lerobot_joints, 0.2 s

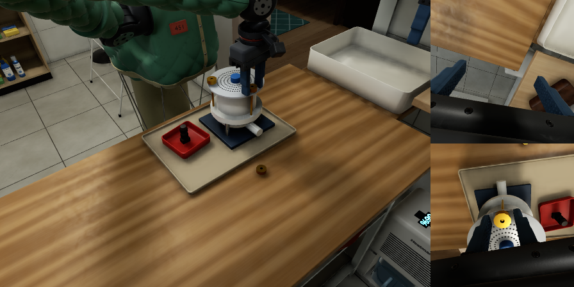R joints -43 137 55 121 -61 74 63, 623 -164 167, 0 1 -100, 1 -100 -1, 36. L joints 119 21 -102 71 116 -98 49, 886 56 321, 0 0 -100, 0 100 0, 110. Torso joints 475. Camera 1071 -658 604, -56 46 -69, 67 75 -5
{"right_j1.pos": -42.5, "right_j2.pos": 137.4, "right_j3.pos": 54.6, "right_j4.pos": 121.4, "right_j5.pos": -61.0, "right_j6.pos": 73.8, "right_j7.pos": 63.3, "right_grip.pos": 33, "left_j1.pos": 119.3, "left_j2.pos": 21.4, "left_j3.pos": -101.9, "left_j4.pos": 71.3, "left_j5.pos": 115.5, "left_j6.pos": -97.9, "left_j7.pos": 48.9, "left_grip.pos": 100, "t1.pos": 475.0}

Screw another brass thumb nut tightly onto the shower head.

{"right_j1.pos": -45.9, "right_j2.pos": 135.9, "right_j3.pos": 58.8, "right_j4.pos": 121.3, "right_j5.pos": -62.7, "right_j6.pos": 76.8, "right_j7.pos": 35.7, "right_grip.pos": 33, "left_j1.pos": 119.3, "left_j2.pos": 21.3, "left_j3.pos": -101.9, "left_j4.pos": 71.3, "left_j5.pos": 115.5, "left_j6.pos": -97.9, "left_j7.pos": 48.9, "left_grip.pos": 100, "t1.pos": 474.9}
